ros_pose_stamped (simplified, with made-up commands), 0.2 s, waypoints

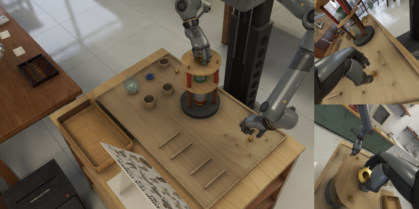R 425 199 312, 0 1 -100, 25 97 1, 51, tips 17 12 124, 26 79 124, 6 79 125, -13 42 57. L 392 499 68, 0 0 -100, -26 97 0, 33, tips 17 -22 124, 26 -72 125, 6 -71 125, -13 -40 67. Base. Camera 1092 943 1173, -33 -57 -75, -81 58 -9
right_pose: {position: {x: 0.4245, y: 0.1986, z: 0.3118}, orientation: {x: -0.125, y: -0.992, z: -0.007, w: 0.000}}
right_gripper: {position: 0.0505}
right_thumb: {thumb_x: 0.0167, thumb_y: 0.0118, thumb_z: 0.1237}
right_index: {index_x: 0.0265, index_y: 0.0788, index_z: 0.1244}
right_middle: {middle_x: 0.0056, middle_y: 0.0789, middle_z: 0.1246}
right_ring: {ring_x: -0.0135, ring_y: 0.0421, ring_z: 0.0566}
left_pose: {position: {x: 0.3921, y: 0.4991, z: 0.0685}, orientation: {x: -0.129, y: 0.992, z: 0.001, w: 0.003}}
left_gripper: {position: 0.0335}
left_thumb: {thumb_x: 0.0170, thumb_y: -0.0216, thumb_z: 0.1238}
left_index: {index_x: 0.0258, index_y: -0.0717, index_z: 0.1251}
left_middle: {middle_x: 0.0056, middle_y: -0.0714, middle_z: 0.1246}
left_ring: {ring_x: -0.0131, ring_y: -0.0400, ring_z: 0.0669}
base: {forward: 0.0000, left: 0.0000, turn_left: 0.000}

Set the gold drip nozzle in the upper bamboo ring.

right_pose: {position: {x: 0.4250, y: 0.1989, z: 0.3133}, orientation: {x: -0.125, y: -0.992, z: -0.009, w: -0.003}}
right_gripper: {position: 0.0364}
right_thumb: {thumb_x: 0.0188, thumb_y: 0.0305, thumb_z: 0.1211}
right_index: {index_x: 0.0260, index_y: 0.0698, index_z: 0.1234}
right_middle: {middle_x: 0.0056, middle_y: 0.0693, middle_z: 0.1225}
right_ring: {ring_x: -0.0133, ring_y: 0.0417, ring_z: 0.0567}
left_pose: {position: {x: 0.3922, y: 0.4990, z: 0.0690}, orientation: {x: -0.129, y: 0.992, z: 0.001, w: 0.003}}
left_gripper: {position: 0.0331}
left_thumb: {thumb_x: 0.0171, thumb_y: -0.0216, thumb_z: 0.1239}
left_index: {index_x: 0.0259, index_y: -0.0712, index_z: 0.1245}
left_middle: {middle_x: 0.0056, middle_y: -0.0712, middle_z: 0.1242}
left_ring: {ring_x: -0.0131, ring_y: -0.0400, ring_z: 0.0652}
base: {forward: -0.0002, left: 0.0000, turn_left: 0.000}
